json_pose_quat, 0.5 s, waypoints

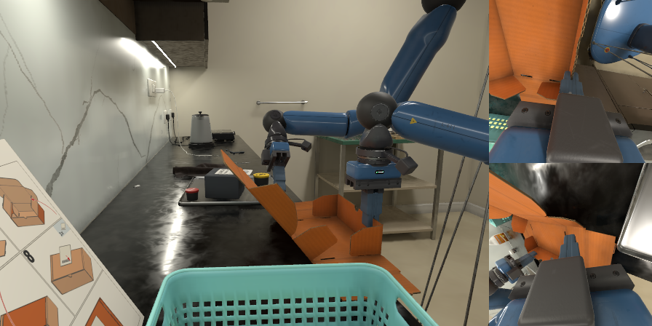R 562 -156 930, 7 63 -78, 4 -78 -63, 0. L 428 93 921, 0 -1 -100, -100 1 0, 2. Base. Camera 763 712 1167, -12 -98 -18, -99 12 -1
{"right": {"position": [0.562, -0.156, 0.930], "rotation": [0.333, -0.942, -0.009, -0.038], "gripper": 0.000}, "left": {"position": [0.428, 0.093, 0.921], "rotation": [0.003, 0.704, -0.710, 0.001], "gripper": 0.002}, "base": [0.000, 0.000, 0.000]}

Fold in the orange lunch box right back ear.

{"right": {"position": [0.611, -0.129, 0.883], "rotation": [0.336, -0.941, -0.001, -0.037]}, "left": {"position": [0.429, 0.094, 0.920], "rotation": [0.005, 0.704, -0.710, -0.001], "gripper": 0.000}}
